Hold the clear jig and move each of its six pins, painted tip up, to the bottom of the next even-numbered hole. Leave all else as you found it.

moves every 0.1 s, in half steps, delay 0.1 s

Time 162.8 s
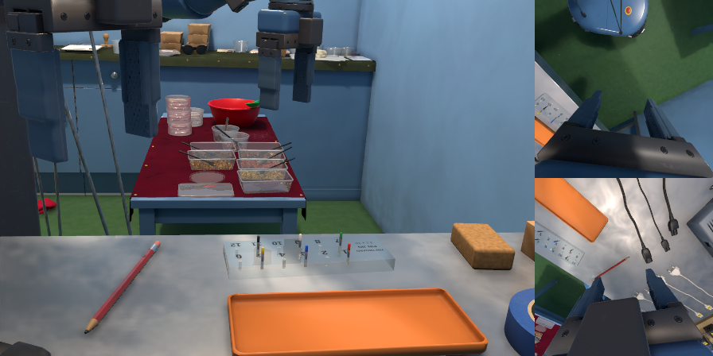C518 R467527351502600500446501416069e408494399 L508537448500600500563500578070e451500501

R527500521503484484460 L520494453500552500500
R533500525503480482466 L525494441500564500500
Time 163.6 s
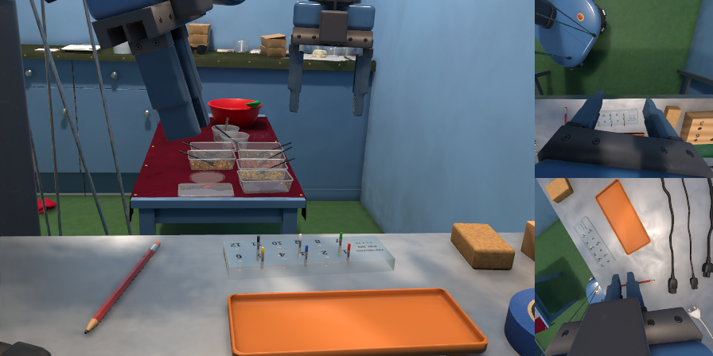C518 R483527364531595505479512403013e404496405 L520533420500600500598500482070e468492481

R543498534493476476500 L531490425498584500500
R540498536493476476500 L531488425498584498500
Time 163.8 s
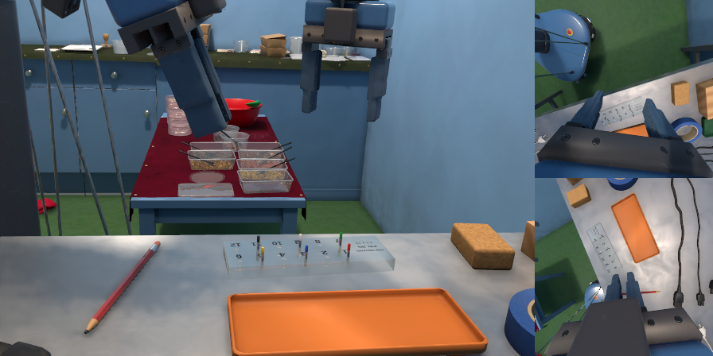C518 R488526368540592506490511401013e402497407 L523532412499600501587501451070e472487474

R541498534491478476500 L529488429498580498500
R539498532491480476500 L527490433498574500500
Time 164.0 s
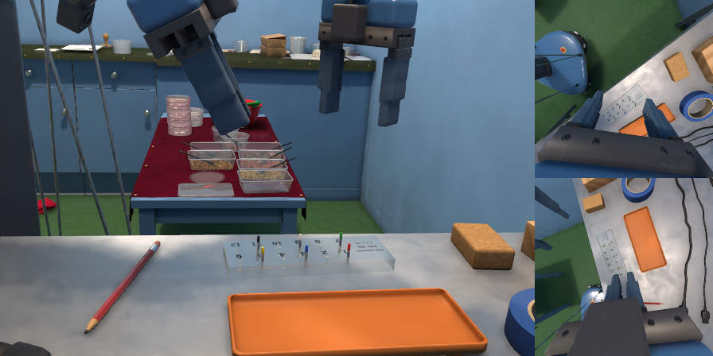C518 R493526372547588507500509400013e401497408 L527531403500600501567500426070e476482467

R533498527493482480500 L525492441498566500500
R527498521493484484500 L520492451498556500500
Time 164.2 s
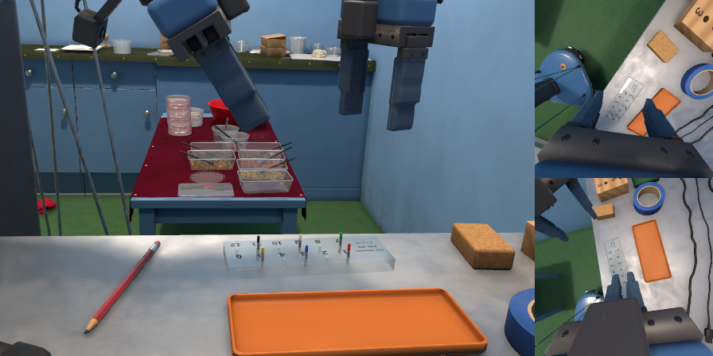C518 R497526375554584508508505400013e400498410 L530530396500600500544501410070e480475461

R519498517495488488500 L516494465500540498500
R511498513496494490500 L511496476500528498500
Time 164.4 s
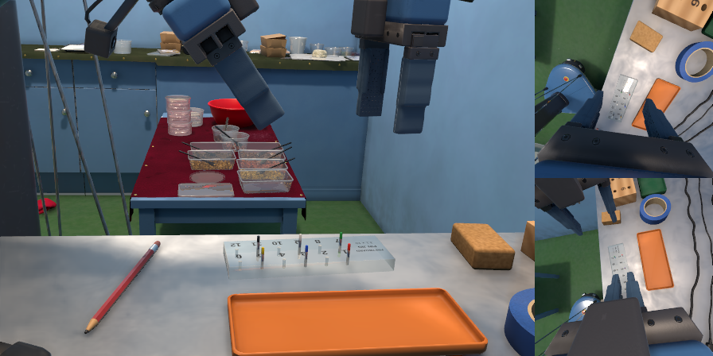C518 R500526377558581509514502401013e399498411 L532530391499600500526500403070e483469456

R506498506498496494500 L505496486498516500500
hold
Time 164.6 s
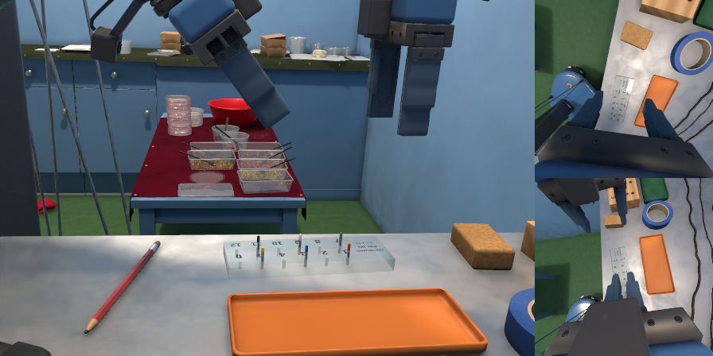C518 R501526378561579510516500401013e398498412 L533529389500600501517501401070e485465453

hold
R500500500
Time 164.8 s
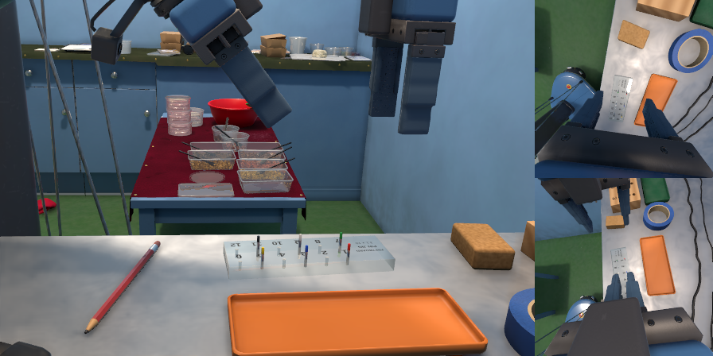C518 R501526379561579510516500401013e398498411 L533529388500600500516500401070e485465452

hold
R500504500 L500504500
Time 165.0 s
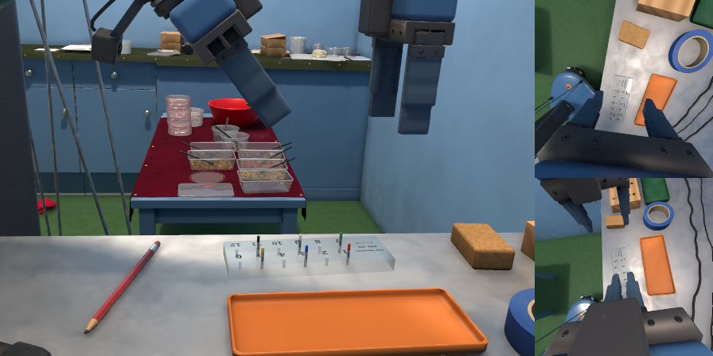C518 R501526379561579510516500401013e398498411 L533529388500600500516500401070e485465453

R500514500e498516502 L500516500e500514500
R500528502e500532500 L500528500e500532500
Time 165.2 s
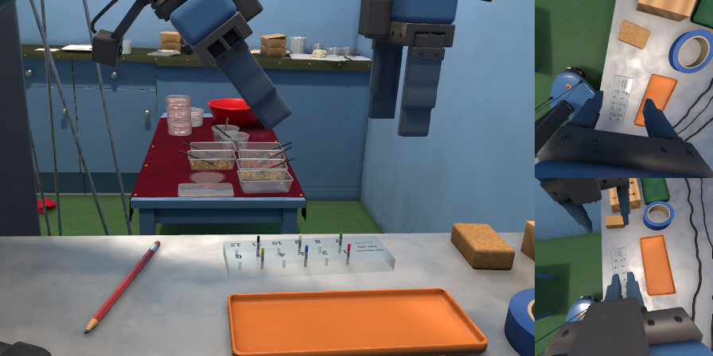C518 R501527378561579510516500401013e398498412 L533530388500600500516500401070e485465452

R500540500e498542502 L500540502e500542500
R500550500e498542502 L500550500e500540500
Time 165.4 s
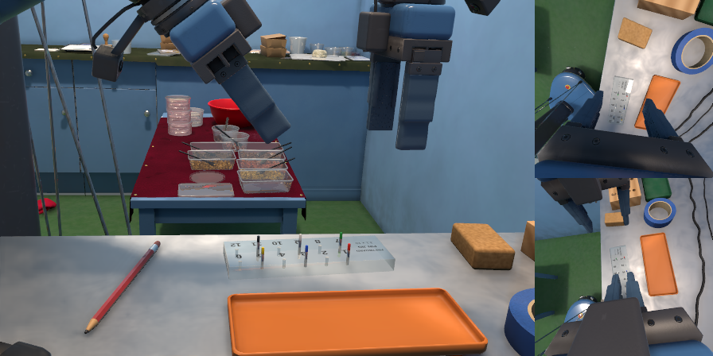C518 R501531379561579510516500401013e398502412 L533534388500600500516500401070e485468452

R500550500e498542502 L500550500e500538498
R500540500e500540500 L500540500e500538500
